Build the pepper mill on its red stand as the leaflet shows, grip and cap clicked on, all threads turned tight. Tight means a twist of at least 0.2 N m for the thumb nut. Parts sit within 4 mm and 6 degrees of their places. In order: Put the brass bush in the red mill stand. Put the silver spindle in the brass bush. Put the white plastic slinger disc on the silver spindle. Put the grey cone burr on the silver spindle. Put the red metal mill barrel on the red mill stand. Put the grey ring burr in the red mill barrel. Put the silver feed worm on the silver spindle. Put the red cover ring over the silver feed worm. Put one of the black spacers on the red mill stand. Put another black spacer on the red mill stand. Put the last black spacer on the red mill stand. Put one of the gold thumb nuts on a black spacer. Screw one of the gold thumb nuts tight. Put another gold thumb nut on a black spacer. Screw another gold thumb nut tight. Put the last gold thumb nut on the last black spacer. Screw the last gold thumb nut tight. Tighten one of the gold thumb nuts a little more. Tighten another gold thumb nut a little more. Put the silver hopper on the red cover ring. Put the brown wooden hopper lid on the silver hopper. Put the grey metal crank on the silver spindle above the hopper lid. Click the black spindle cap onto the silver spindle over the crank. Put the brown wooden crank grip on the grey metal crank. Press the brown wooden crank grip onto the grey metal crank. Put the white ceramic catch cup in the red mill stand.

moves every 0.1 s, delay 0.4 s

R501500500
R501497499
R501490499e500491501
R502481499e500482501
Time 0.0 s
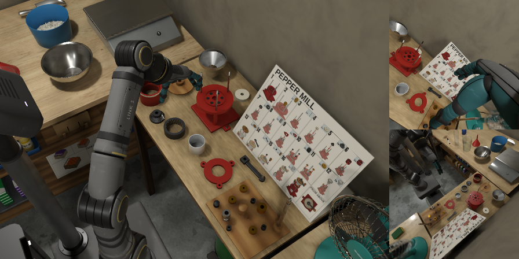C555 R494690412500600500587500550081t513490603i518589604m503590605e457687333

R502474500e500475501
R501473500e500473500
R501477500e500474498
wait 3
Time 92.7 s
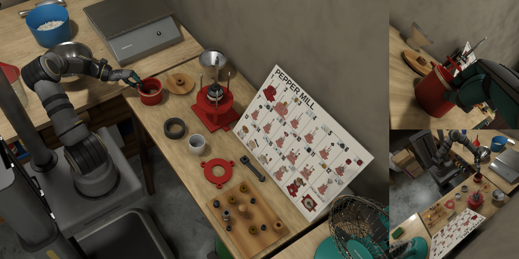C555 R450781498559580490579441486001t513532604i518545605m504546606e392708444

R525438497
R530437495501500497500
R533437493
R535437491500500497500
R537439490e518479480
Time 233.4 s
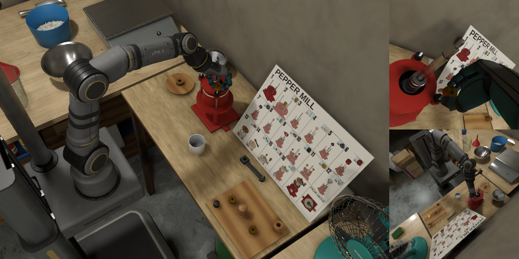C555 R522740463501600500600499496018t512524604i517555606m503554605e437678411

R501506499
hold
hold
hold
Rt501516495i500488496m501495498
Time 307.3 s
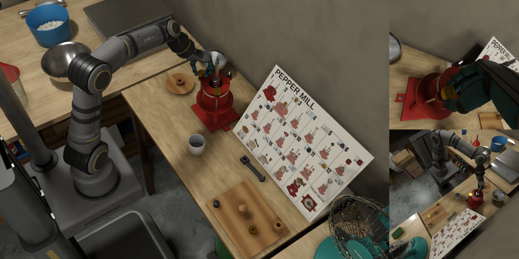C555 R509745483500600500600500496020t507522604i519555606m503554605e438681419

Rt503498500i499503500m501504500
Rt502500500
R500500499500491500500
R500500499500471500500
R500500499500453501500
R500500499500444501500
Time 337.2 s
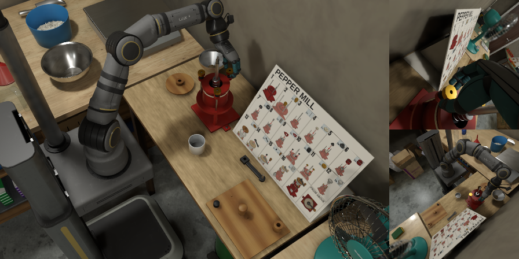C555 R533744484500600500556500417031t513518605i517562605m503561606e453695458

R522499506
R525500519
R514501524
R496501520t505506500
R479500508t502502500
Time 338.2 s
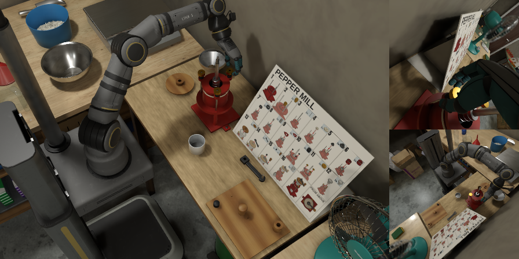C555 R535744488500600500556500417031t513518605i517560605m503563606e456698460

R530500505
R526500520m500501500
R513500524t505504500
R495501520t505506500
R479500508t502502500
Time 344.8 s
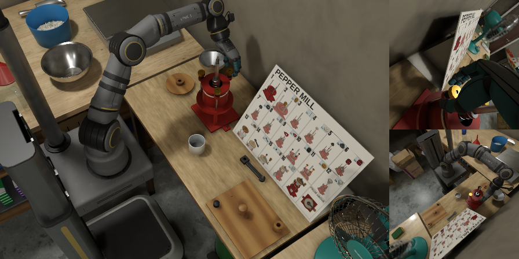C555 R534745487501600500556499417032t513518605i518561606m504565607e454697460

R529500513m500501500
R522500523
R505501522
R486501515
R473499500
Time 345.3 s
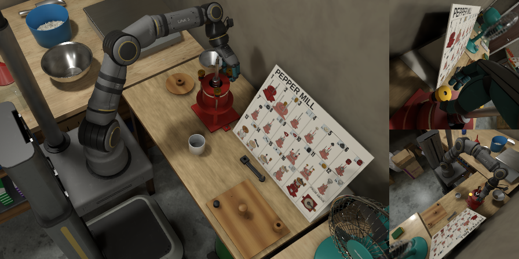C555 R534745481500600500556500417033t509514605i518560606m503560605e452693456

R471499486
R480500477
R494500475i499497499m500495499
R513500484i499495499m500498500
R528500497i500499499m500500501
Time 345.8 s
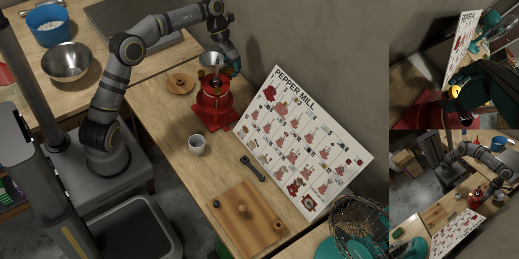C555 R534745487501600500556499417032t513518605i518561606m504565606e454697460

R529500513m500501500
R522500523
R505501522
R486501515
R473500500i500500501
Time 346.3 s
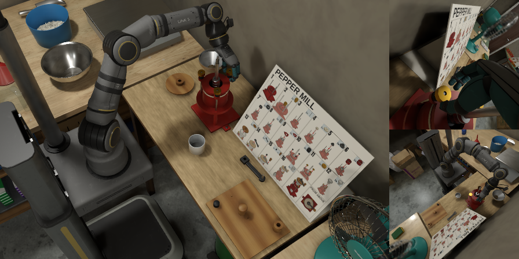C555 R533745481500600500556500417031t511517605i518560605m503560605e452693456

R472499487
R487500486m500495500
R504501491
R512501497i499495499
Ri499496499
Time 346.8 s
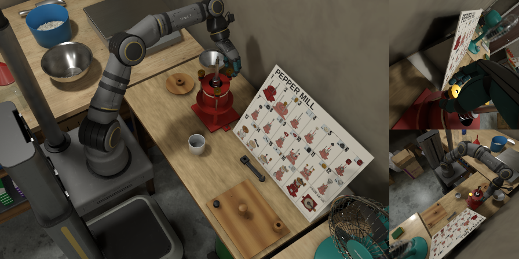C555 R533745487501600500556500417033t513518605i518561605m504565606e454697460

Ri500499500m500501500
hold
Ri500501500
hold
R497499494
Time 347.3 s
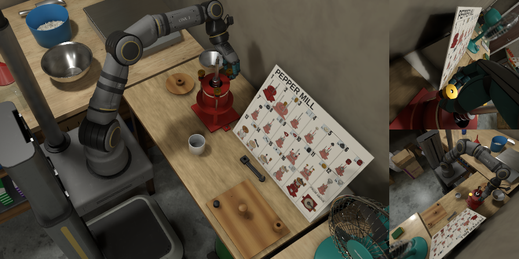C555 R533745484500600500556500417029t513518605i517560605m504560606e453695458

R491498486e487488493
R496497484e490491494
R511498492
R523499506
R525500519
R514501524
R495501520t504506499
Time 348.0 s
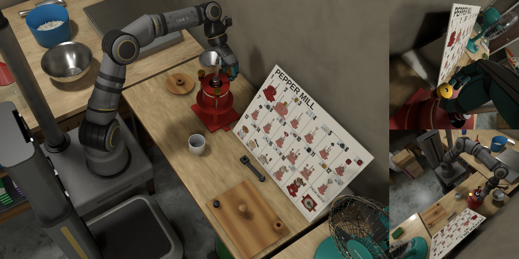C555 R532745481500600500556500417030t513518605i518561605m504561606e450693457

R479500508t501502500
R470499492
R475500480m500498499
R486500474m499494498
R504500479t500499500i499496500
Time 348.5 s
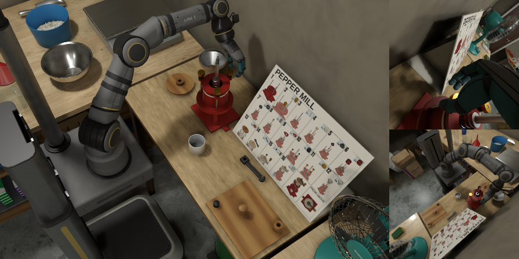C555 R537745487500600500556500417030t513518604i518561605m504561606e457700461

R522500490m500499500
R530500505i500499500
R526500520
R514501524t504505500
R496501520t504506500
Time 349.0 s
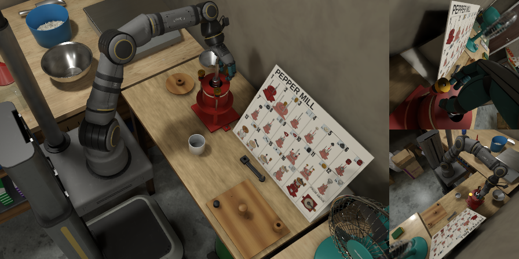C555 R530745481501600500556500417030t513518605i518561605m503560605e449692456

R479500508t501502500
R470499493
R474500480
R486500475
R504501479
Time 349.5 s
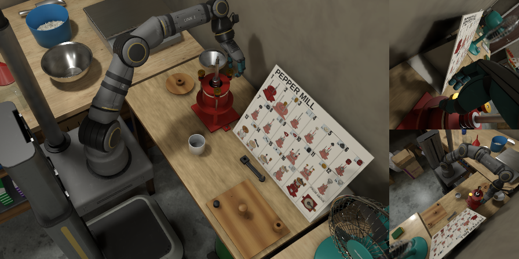C555 R537745487500600500556500417030t513518605i518560605m504560605e457700461

R522500490
R530500505
R526500519
R514501524
R495501520t504506499
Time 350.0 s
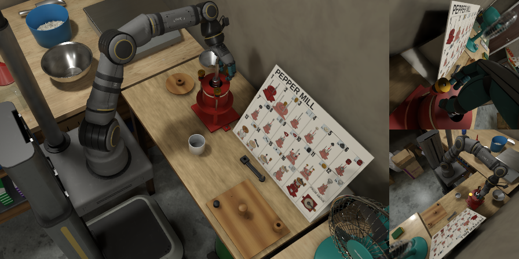C555 R530745481501600500556500417030t513518605i518561605m504561605e449692456

R479500508t501502500
R470499493
R475500480
R486500475
R504500479
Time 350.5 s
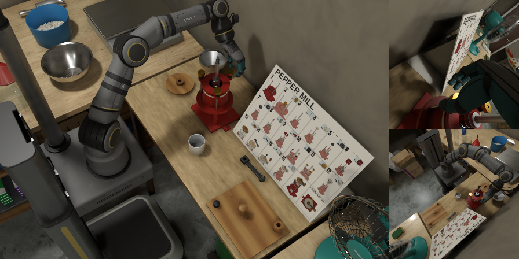C555 R538745486500600500556500417031t512517605i518560605m504560605e457700461

R522500490
R530500505
R526500519
R514501524
R496501520t504506499
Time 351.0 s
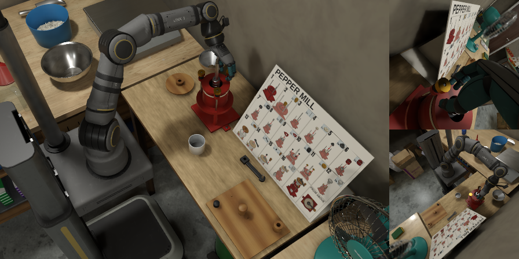C555 R530745481501600500556500417030t513518605i518561605m504561605e449692456

R479500508t501502499
R470499493
R478500485t500499500
R496501488
R508501494m500496499
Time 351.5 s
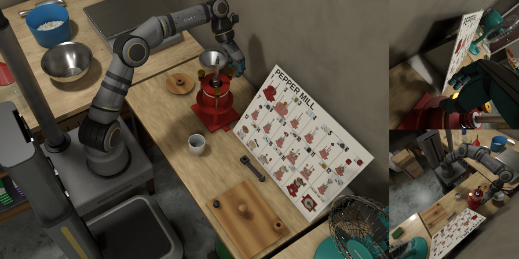C555 R538745486500600500556500417031t512517605i518560605m504560605e457700461

R511500498i499496499m500499500
Ri500497499
Ri500499500m500501500
Ri500501500
hold
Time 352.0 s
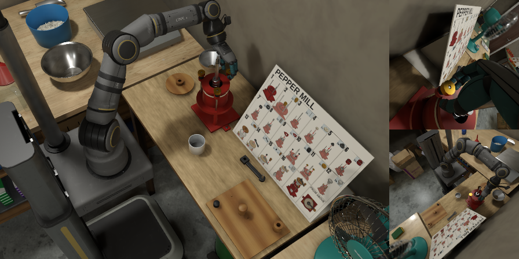C555 R531745484500600500556500417031t513518604i518563606m504561605e451695458

R501500499500498500500i500501500
R501499499500486500500
R501499499500473500500
R500499499500463500500
R500499499500460500500
R499499500500470500500
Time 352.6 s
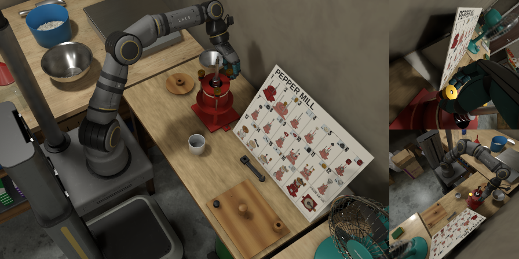C555 R533746484500600500557500418030t513518604i517561605m504561605e452695459

hold
hold
hold
hold
hold
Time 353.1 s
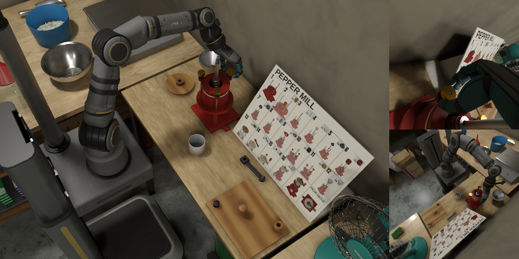C555 R533745484500600500587500451030t513518604i517561605m504561605e446687450

Rt500504500i500496500m500495500
R501500499
Rt500504500i500496500m500495500
Rt500504500i500496500m500495500
Rt500504500i500496500m500495500
Rt499500500i500499500m499500500
Rt500507498i500496499m500499499
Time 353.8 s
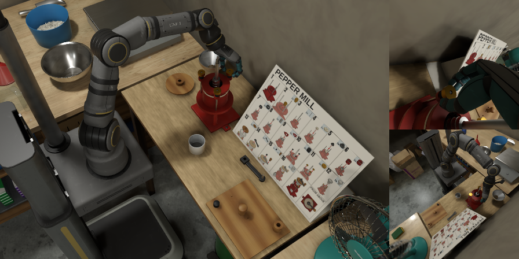C555 R533745484500600500589500454027t513520604i517559605m504559605e446686448

Rt501514496i500492498m500496498
Rt502519494i500489496m501494497
Rt501515496i500491497m500495498
Rt501512497
Ri499492498m500496499
R501499499500509500500
R501499499500525500500
R501500499500540500500
R501500499500549500500
R501500499500543500500t503514496
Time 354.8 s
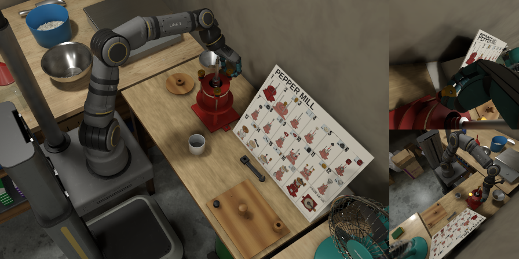C555 R533745484500600500589500454018t513523604i518555605m503554605e446686448

R500500499500528500500t505516495i499491497m500495498
R500500499t506518494i499490497
Rt506519494m501494498
R500500499500502500500t506518494i499489496
hold
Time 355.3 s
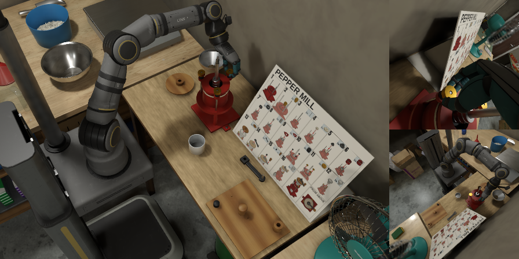C555 R534745484500600500557500418018t510523604i518554605m503554605e452695458

hold
R501499499500520500500
R501499499501536500500t507518495m500494498
R501500499500535500500
hold
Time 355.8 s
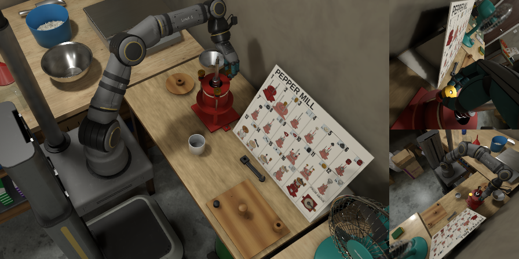C555 R533745484500600500546500411017t510524604i518554605m504554605e455698460

Rt508519494
hold
hold
Rt509519494
Rt505510498i499494499m500497499
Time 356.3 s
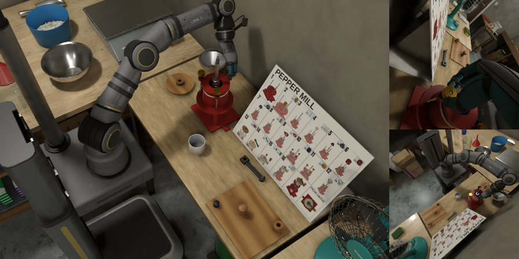C555 R534745484501600500517500402018t510524604i518554605m504554605e464708463

Rt499500500i500499500m500499500
Rt500499500i500501500m500501500
Rt500499500i500502500m500502500
Rt501499500i500502500m500503500
Rt501498500i500503500m500503500
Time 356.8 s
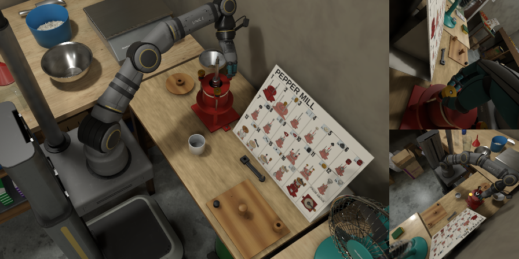C555 R533745484500600500514500401018t511524604i518554605m504554605e465709463

Rt502495500i500505500m500505500
Rt502496500i500504500
hold
Rt501499500
R501499499501491500500t501500500
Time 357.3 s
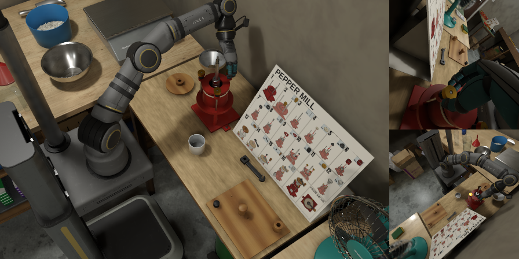C555 R533745484500600500513500401025t510521605i518558605m504558605e465709463

R501499499500474500500
R500499499500458500500
R499499499500448500500
R499500500500444500500
R499500500500443500500
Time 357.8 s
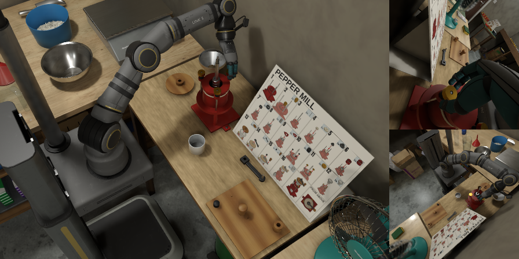C555 R534745484500600500518500402031t512517605i518561605m504561605e464708463

R499500500500452500500
R499500500500470499500
hold
R500500501500495500500
R500500500
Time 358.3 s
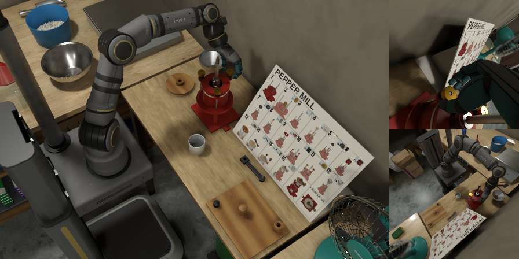C555 R534745484500600500573500432031t512517605i518561605m504561605e449691454

hold
hold
Rt500503500i500497500m500497500
Rt500505500i500495500m500495500
Rt500505500m500495500
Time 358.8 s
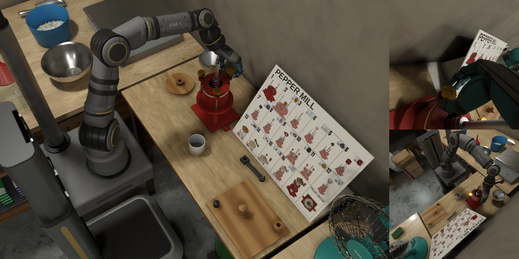C555 R533745484500600500589500454031t512517605i518561605m504561605e446686448

Rt500505500i500495500m500495500
Rt500505500i500495500m500495500
Rt500499500i500499500m500495500
Rt501504499i500497499m500499499
Rt501512497i499493498m500497498
Rt502518494i499489496m500496497
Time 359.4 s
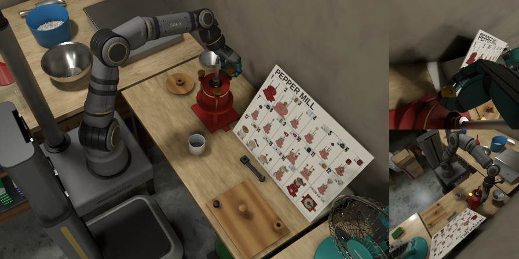C555 R533745484500600500589500454020t512522605i518556606m504555606e446686448

Rm500495498
Rt502517495i500488497m500494498
Ri500488497
R501499499500503500500t502517495
R501499499500517500500t502518494i499488496
R501499499500533500500
R501500499500546500500t502519494i499488496
R501500499500549500500t504519494
R500500499500536500500
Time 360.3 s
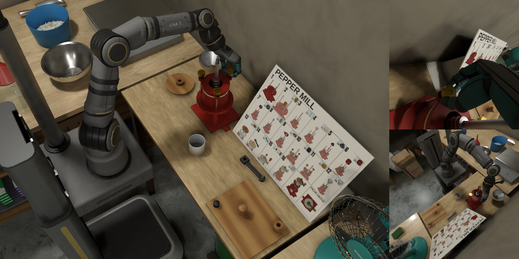C555 R533745484500600500588500452018t512524604i518554606m503553605e446686448

R500500499500520500500t509519494m500493497
hold
hold
hold
Rt511519494
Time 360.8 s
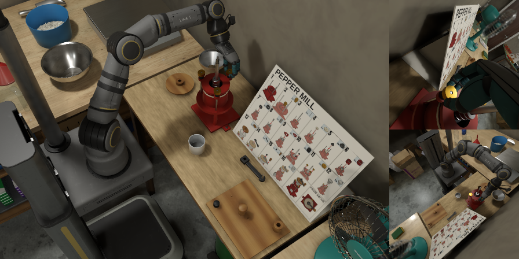C555 R534745484500600500550500413017t507524604i519553605m503554605e453696459

R500499499500511501500
R501499499500530500500
R501499499500537500500
R500500499500528500500t511520494
hold
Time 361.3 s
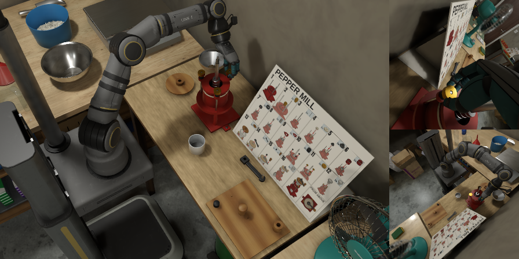C555 R533745484500600500547500411017t508524604i519553605m503554605e455698460

hold
hold
hold
Rt503514495i499492497m501494498
Rt501505499i499497499m500498499
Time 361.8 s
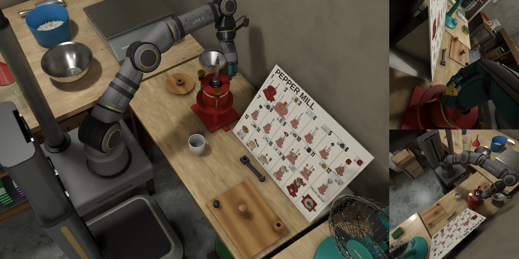C555 R534745484501600500515500401016t514525604i519552605m503555605e464708463

Rt500499500i500501500m500501500
Rt500499500i500501500
Rt500499500i500502500m500502500
Rt500498500i500502500m500502500
Rt500494500i500506500m500506500
Rt499494500i499506500m500504500
Rt499496500
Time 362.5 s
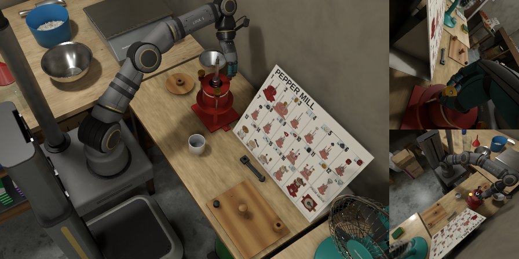C555 R533745484500600500513500401021t515522605i519555605m503556605e465709463

Rt499499500
R501499499500497500500t499500500
R501499499500482500500
R501499499500465500500
R499499499500452500500
R499500499500446500500
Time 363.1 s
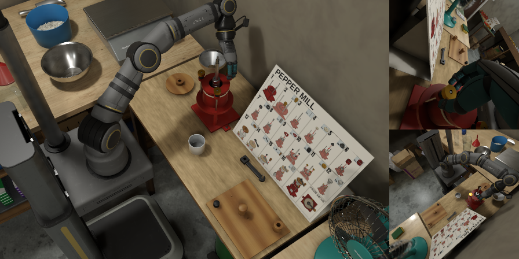C555 R533745484500600500513500401032t514517605i518561605m503561605e465708463

R499500500500444500500
R499501500500446500500
R499500500500461499500
R499500500500478499500
hold
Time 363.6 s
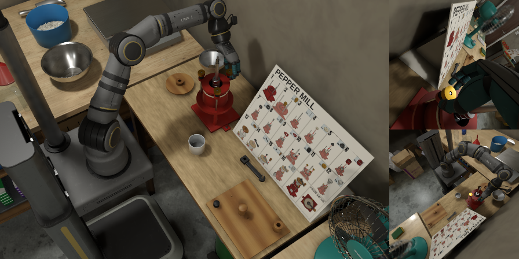C555 R534745484500600500555500416032t513517605i518562605m503561605e453696459

hold
hold
hold
Rt499506500i500495500m500495500
hold
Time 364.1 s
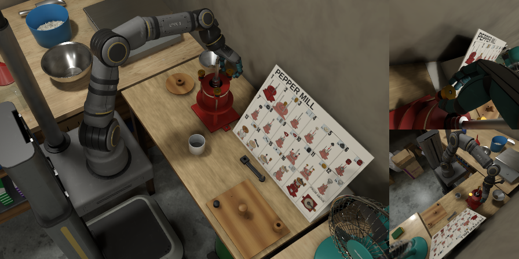C555 R533745484500600500588500453032t513517605i518562605m503561605e446686448

Rt500506500i500495500m500495500
Rt500505500i500495500m500495500
Rt500500499i500495500m500495500
Ri499500500m500497500
Rt501509498i499496499m501498499
Rt501518496i499492497m501497498
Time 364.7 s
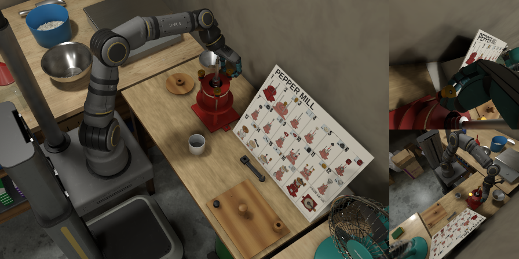C555 R533745484500600500589500454023t513521605i518557605m503556605e445686448

Rt502520495i500490497m500496498
Ri500490497m500495498
Rt501517495i500489497m500494498
hold
R502499499500509500500t500514496i499491497m500495498
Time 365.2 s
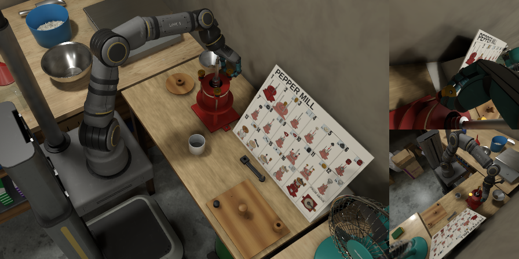C555 R533745484500600500589500454018t513523604i517555605m504554605e446686448

R502499499500525500500i499492497
R502500499500540500500
R501500499500549500500t502515496
R500500499500544500500t504517495i499491498m501494498
R499500499500528501500t507519494i499491497m501492497
R499500498500514501500t509520494i499490497
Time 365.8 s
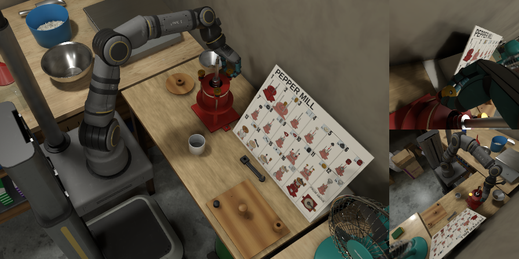C555 R533745484500600500584500445018t512523605i518554605m503554605e446687451

hold
Rt511519494i498491497
hold
R499499498500503500500t512519494
R499499498500520500500
